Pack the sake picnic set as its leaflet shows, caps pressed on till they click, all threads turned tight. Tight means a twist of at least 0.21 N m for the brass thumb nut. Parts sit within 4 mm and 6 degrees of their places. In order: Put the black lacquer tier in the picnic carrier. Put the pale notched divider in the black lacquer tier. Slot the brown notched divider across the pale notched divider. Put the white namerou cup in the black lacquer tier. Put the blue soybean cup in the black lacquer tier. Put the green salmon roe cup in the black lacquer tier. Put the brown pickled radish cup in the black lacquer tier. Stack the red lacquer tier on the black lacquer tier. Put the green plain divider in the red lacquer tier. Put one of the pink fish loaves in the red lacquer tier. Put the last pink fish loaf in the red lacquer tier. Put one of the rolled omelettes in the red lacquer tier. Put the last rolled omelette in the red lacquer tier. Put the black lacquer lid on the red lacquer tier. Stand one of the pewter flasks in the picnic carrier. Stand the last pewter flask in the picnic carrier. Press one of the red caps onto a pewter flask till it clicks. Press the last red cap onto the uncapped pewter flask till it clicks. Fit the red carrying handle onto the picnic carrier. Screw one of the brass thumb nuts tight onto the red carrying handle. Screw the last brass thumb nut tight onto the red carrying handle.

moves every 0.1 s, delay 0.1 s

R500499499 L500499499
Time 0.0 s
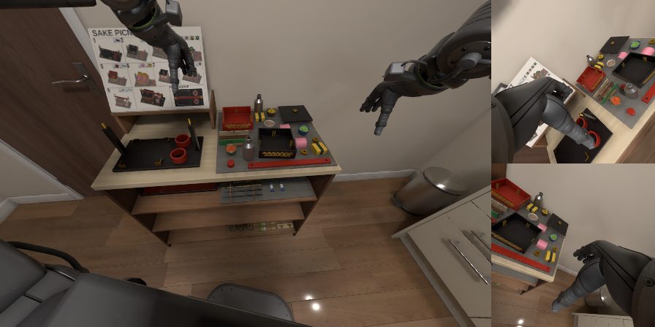C547 R573557338500600500518500598081t513490603i518589604m503590605r489590602l476588586e613518253 L460542357500600500482500402080t513510603i518411604m503410605r489410602l476412586e402501280 E511548

B500500502
B500499509
B501498518
B501497527
L499500499 B501496535
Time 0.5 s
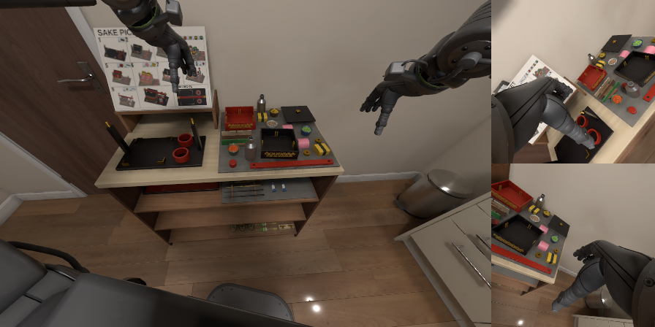C547 R573557338500600500518500598081t513490603i518589604m503590605r489590602l476588586e613518253 L460542357500600500482500402080t513510603i518411604m503410605r489410602l476412586e402501280 E511548

B501494544
B502493552
B502493559
B502493564
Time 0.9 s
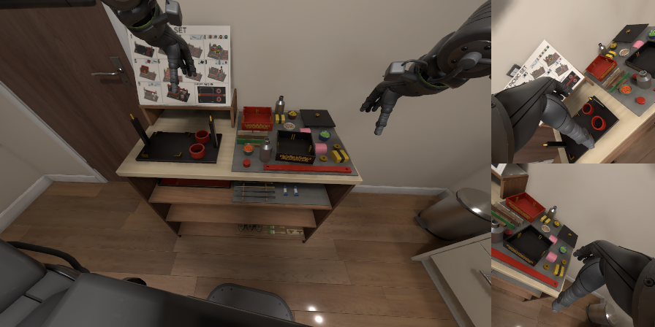C547 R573557338500600500518500598081t513490603i518589604m503590605r489590602l476588586e613518253 L460542357500600500482500402080t513510603i518411604m503410605r489410602l476412586e402501280 E511548

B503492570
B503491575
B503490579
B503490582
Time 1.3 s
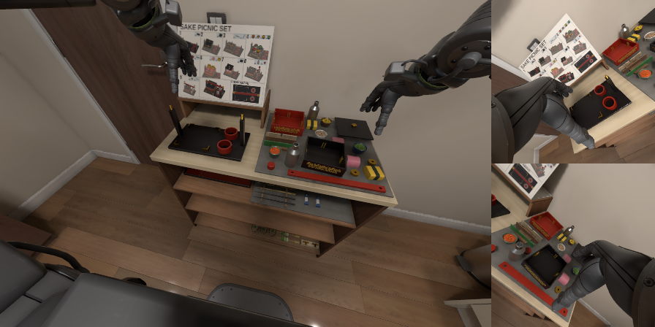C547 R573557338500600500518500598081t513490603i518589604m503590605r489590602l476588586e613518253 L460542357500600500482500402080t513510603i518411604m503410605r489410602l476412586e402501280 E511548

B503490584
B503490585
B503490585
B504490584
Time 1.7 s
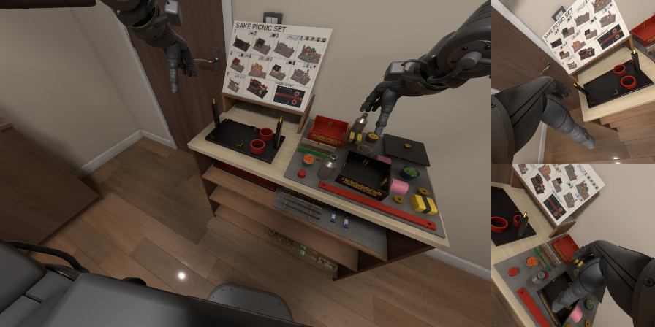C547 R573557338500600500518500598081t513490603i518589604m503590605r489590602l476588586e613518253 L460542357500600500482500402080t513510603i518411604m503410605r489410602l476412586e402501280 E511548

B503490582
B503490578
B503491574
B503492570
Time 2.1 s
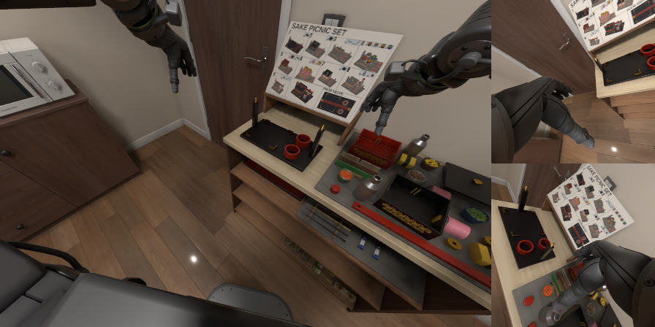C547 R573557338500600500518500598081t513490603i518589604m503590605r489590602l476588586e613518253 L460542357500600500482500402080t513510603i518411604m503410605r489410602l476412586e402501280 E511548

B502493564
B502493557
B502494550
B501495542
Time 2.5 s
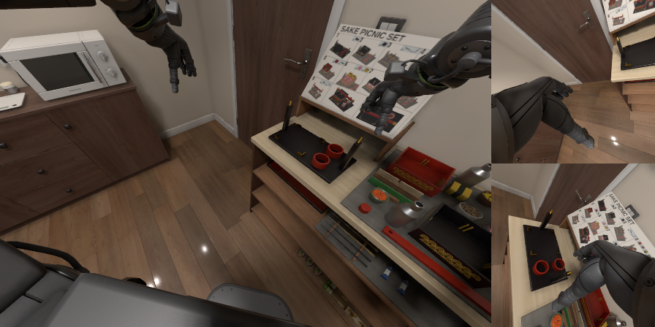C547 R573557338500600500518500598081t513490603i518589604m503590605r489590602l476588586e613518253 L460542357500600500482500402080t513510603i518411604m503410605r489410602l476412586e402501280 E511548

B501496534
B501497525
B501498516
R500500499 B500499507
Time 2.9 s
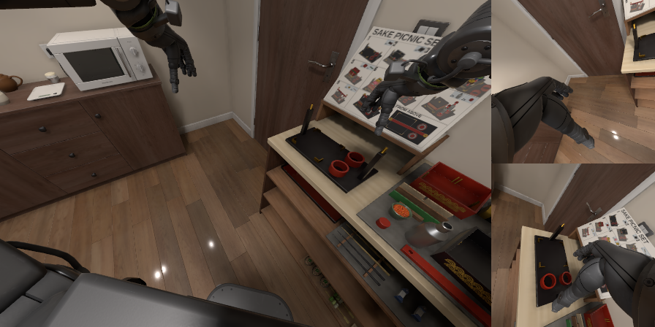C547 R573557338500600500518500598081t513490603i518589604m503590605r489590602l476588586e613518253 L460542357500600500482500402080t513510603i518411604m503410605r489410602l476412586e402501280 E511548

hold
hold
hold
hold
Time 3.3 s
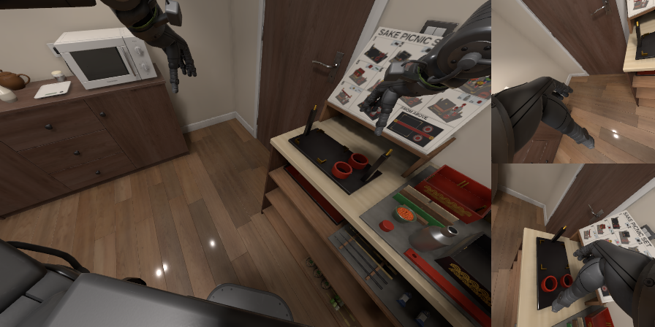C547 R573557338500600500518500598081t513490603i518589604m503590605r489590602l476588586e613518253 L460542357500600500482500402080t513510603i518411604m503410605r489410602l476412586e402501280 E511548

E499500
E485499
E458496
E424492
E392489
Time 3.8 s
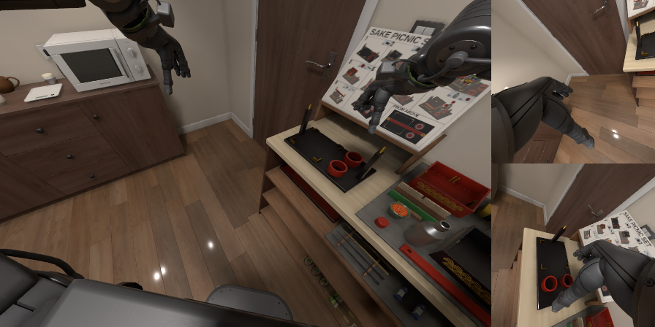C547 R567557342500600500513500599081t513490603i518589604m503590605r489590602l476588586e612518259 L453542355500600500487500401080t513510603i518411604m503410605r489410602l476412586e400501274 E508548

E371487
E364486
E372487
E396490
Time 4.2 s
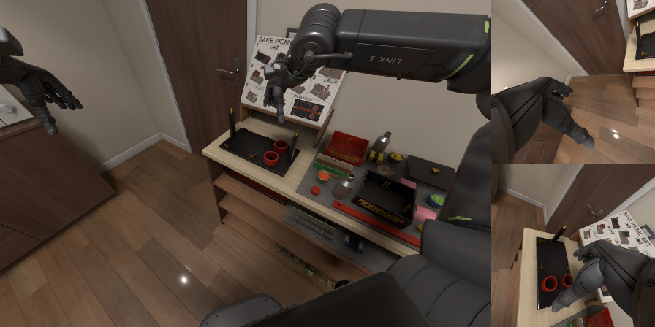C544 R507558361500600500464500593081t513490603i518589604m503590605r489590602l476588586e586519309 L401543319500600500536500407080t513510603i518411604m503410605r489410602l476412586e391502223 E479545

E431493
hold
hold
hold
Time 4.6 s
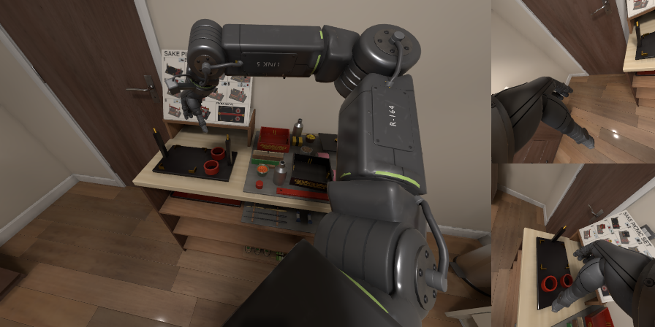C542 R460559356500600500433500574081t513490603i518589604m503590605r489590602l476588586e552520335 L376544277500600500567500426080t513510603i518411604m503410605r489410602l476412586e402503184 E458543

hold
hold
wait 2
B502503495
B508511483
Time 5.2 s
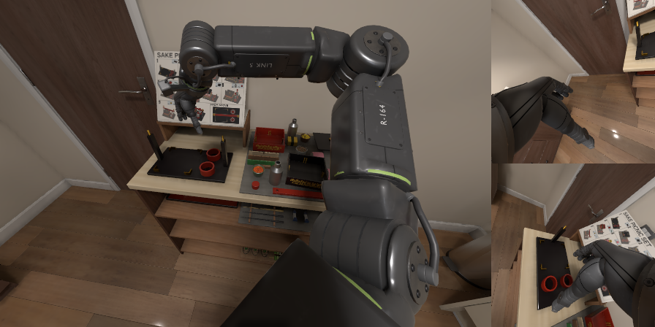C542 R459559355500600500432500574081t513490603i518589604m503590605r489590602l476588586e551520336 L375544276500600500568500426080t513510603i518411604m503410605r489410602l476412586e402503184 E458543

B515522466
B522531451
B527538440
B531543432
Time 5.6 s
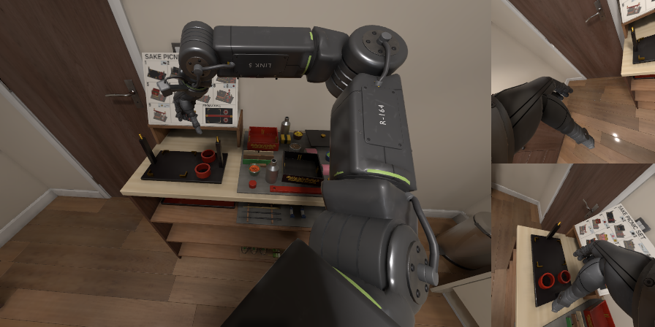C542 R458559355500600500432500573081t513490603i518589604m503590605r489590602l476588586e549520336 L375544276500600500568500426080t513510603i518411604m503410605r489410602l476412586e401503184 E458543

B533545428
B533545428
B531542432
B527537440
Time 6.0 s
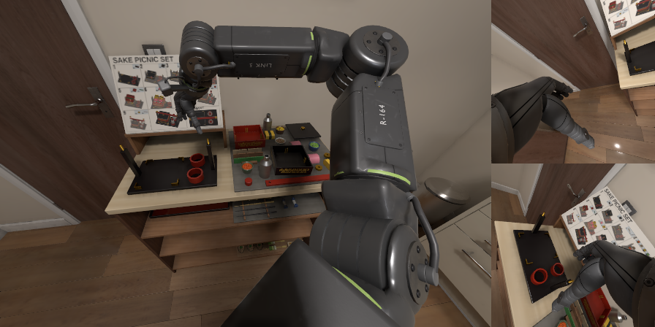C542 R458559355500600500432500574081t513490603i518589604m503590605r489590602l476588586e551520336 L375544276500600500568500426080t513510603i518411604m503410605r489410602l476412586e402503184 E458543

B522530452
B515521467
B507511483
hold
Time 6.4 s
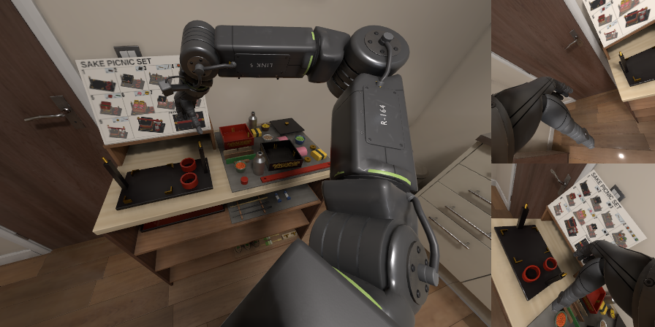C542 R459559355500600500432500574081t513490603i518589604m503590605r489590602l476588586e552520336 L376544276500600500568500426080t513510603i518411604m503410605r489410602l476412586e404503184 E458543

hold
hold
hold
hold
